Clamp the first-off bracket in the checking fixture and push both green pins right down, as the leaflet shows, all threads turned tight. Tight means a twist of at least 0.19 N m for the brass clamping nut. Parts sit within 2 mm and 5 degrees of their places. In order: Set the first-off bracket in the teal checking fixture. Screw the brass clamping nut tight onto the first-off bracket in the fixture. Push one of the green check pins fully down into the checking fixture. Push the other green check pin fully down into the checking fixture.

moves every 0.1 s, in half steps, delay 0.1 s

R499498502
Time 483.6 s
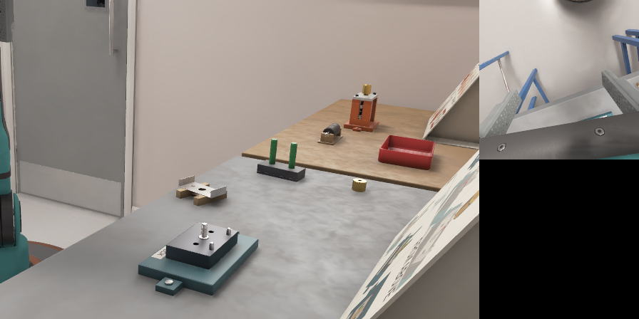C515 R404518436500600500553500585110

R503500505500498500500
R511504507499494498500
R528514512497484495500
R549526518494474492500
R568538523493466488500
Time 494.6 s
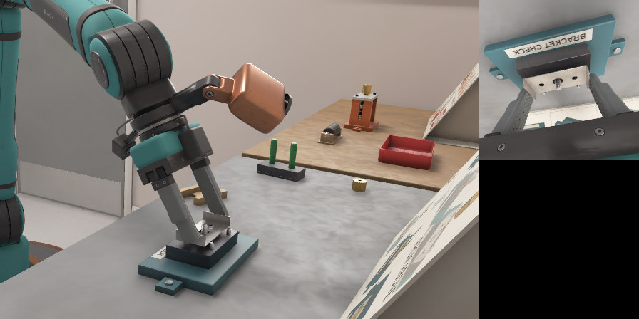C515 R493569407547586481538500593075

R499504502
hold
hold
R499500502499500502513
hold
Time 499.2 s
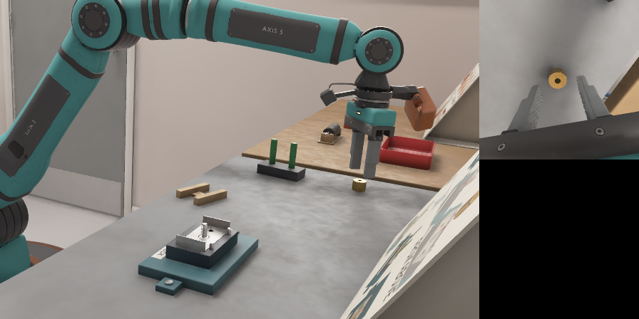C515 R562571495500600500474500597048

hold
hold
R496506499
R496518499
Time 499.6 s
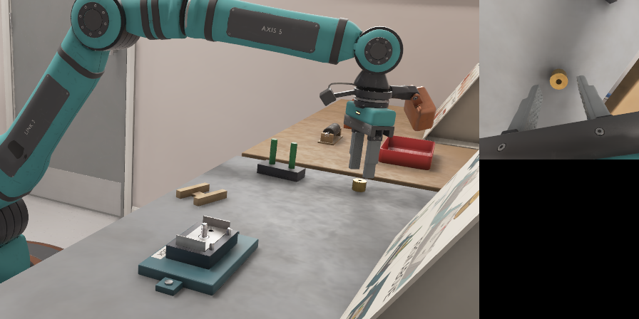C515 R562571495500600500474500597048

R496532499
R499538498
R499534498
R499524498
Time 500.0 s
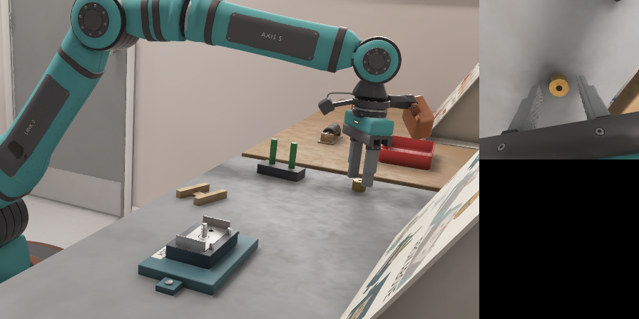C515 R562576494500600500474500597048

R496514499
hold
hold
hold
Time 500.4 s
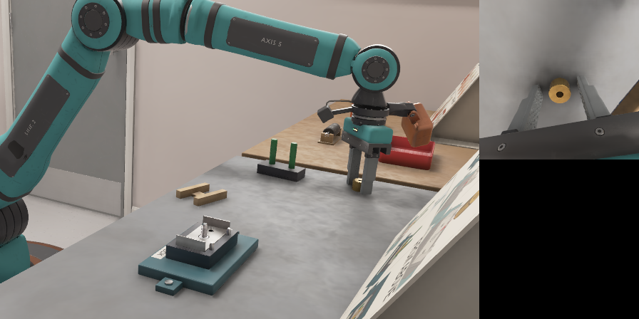C515 R562579494500600500474500597048

R498496499500500500460
R498496499500500500460
R498496499500500500460
R498496499500500500475
hold
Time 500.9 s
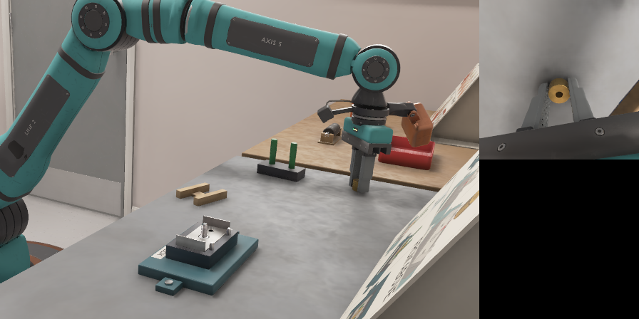C515 R562579494500600500474500597025

R498490499
R498482499
R498468499
R496458499
R496458499
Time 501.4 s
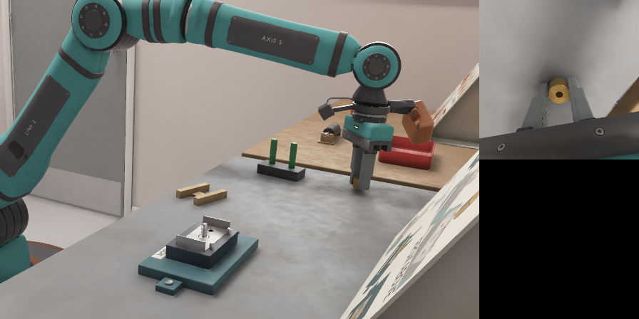C515 R562577494500600500474500597025

R496466499
R498478499
hold
hold
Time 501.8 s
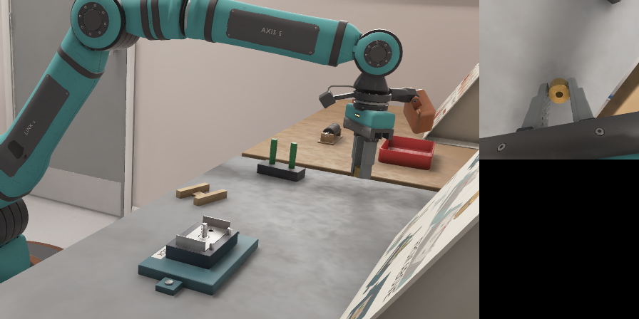C515 R562571494500600500474500597025

hold
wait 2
R490496491501498498500
R481494480
R462490456500494500500
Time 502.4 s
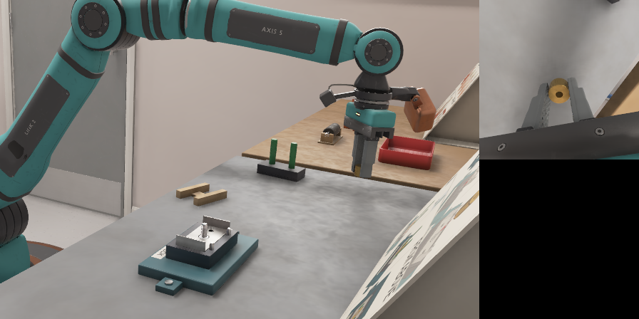C515 R562571494500600500474500597025

R445486435500492500500
R430482414500488500500
R419480401500486500500
R413482393500484500500
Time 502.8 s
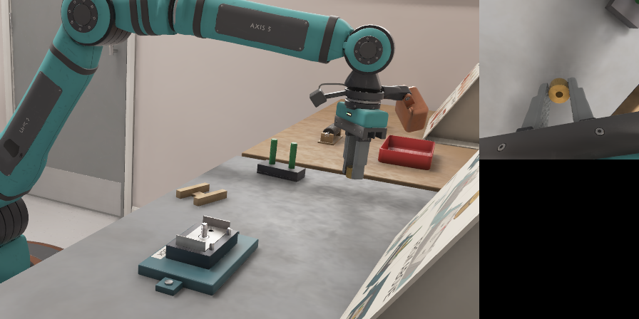C515 R555570485500600500470500595025

R410482390500484500500
R410482390500486500500
R410480390500486500500
R410480390499486502500
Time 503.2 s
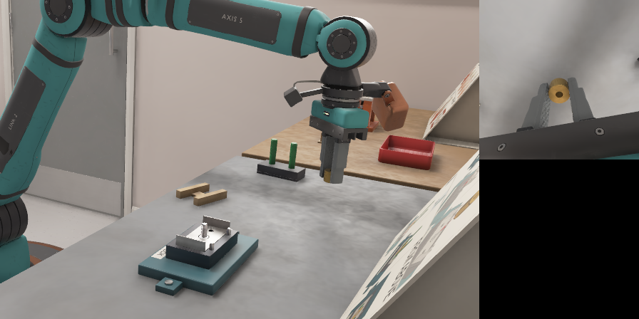C515 R541567468500600501462500592025

R410482390499484502500
R410480390498484501500
R410480390498484499500
R410480390498484499500
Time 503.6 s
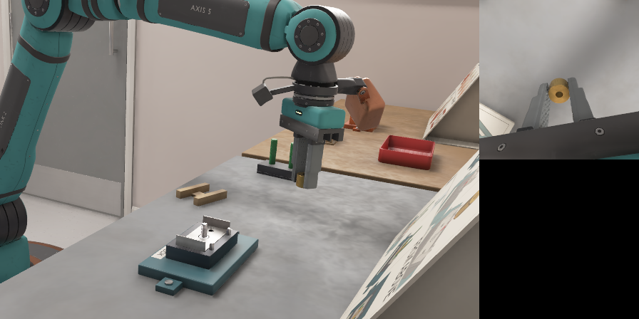C515 R527565450500600501454499589025

R410484390500486500500
R410484390499486502500
R412486391499484502500
R411488393499484502500
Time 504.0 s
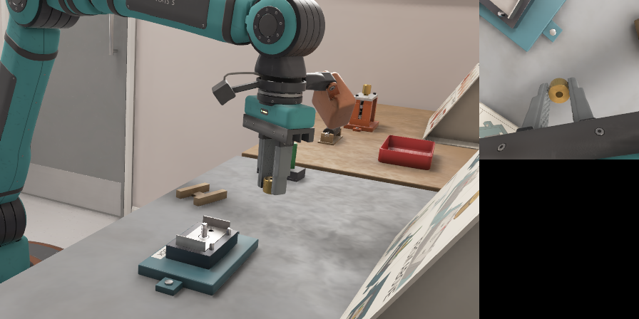C515 R512562432501600501447500585025

R413496395500484500500
R420504405500486500500
R433510421498488499500
R449512442498492501500
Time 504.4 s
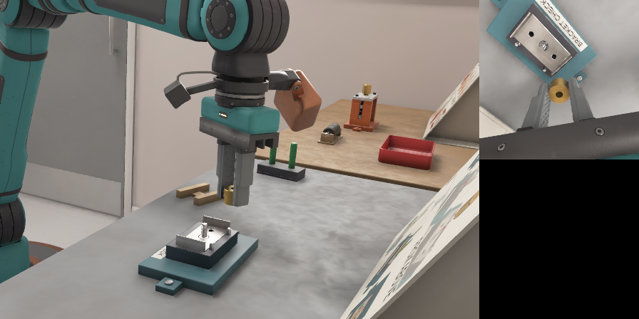C515 R498562415501600501439499579025

R465508461498494501500
R481504480
hold
hold
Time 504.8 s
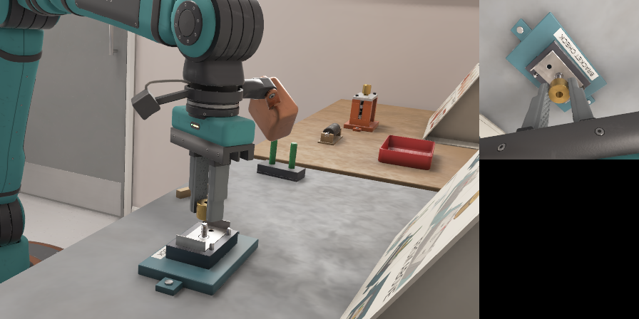C515 R492564407500600500436500577025

hold
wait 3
R503498505
R502498507
hold
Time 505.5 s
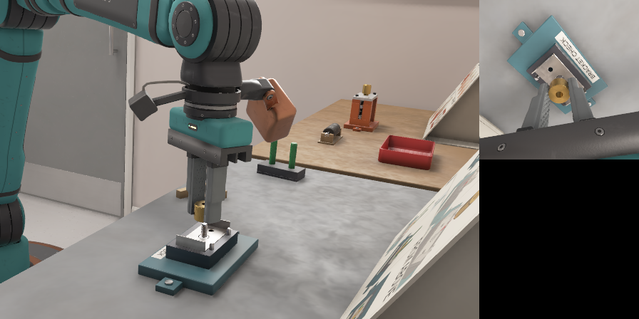C515 R491564407500600500436500577025

hold
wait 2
R499498502
R499502502
R499506502
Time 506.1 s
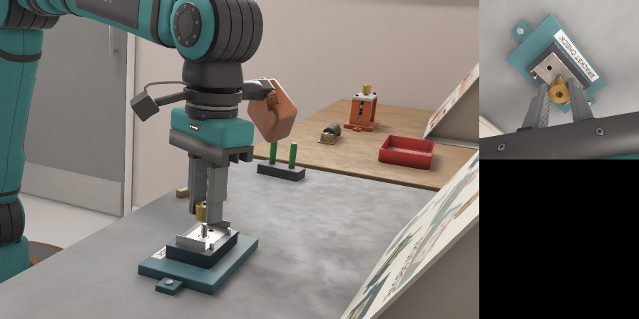C515 R492564407500600500436500577025

R498508501
R498510501
R498510501
R499512504
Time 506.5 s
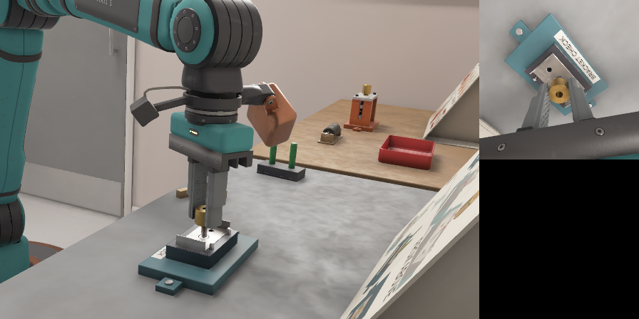C515 R491566407500600500436500577025

R499512504
R499512502
R499510502
R499508502
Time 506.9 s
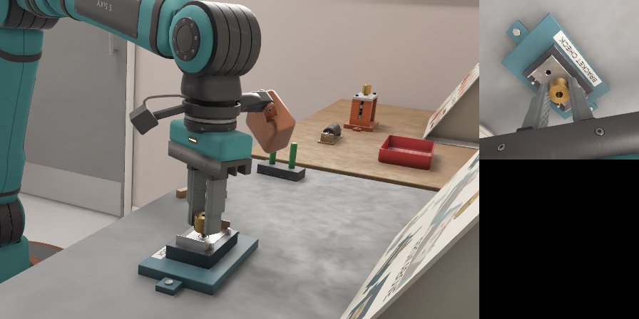C515 R491568407500600500436500577025

hold
hold
R499502502500526500500
R499502502500554500500
R499502502500590500500
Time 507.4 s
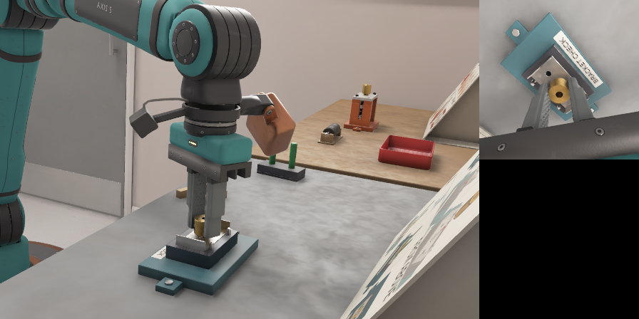C515 R491569407500600500438500578025

R499502502500614500500
R499502502500630500500
R499502502500636500500
R499500502500640500500
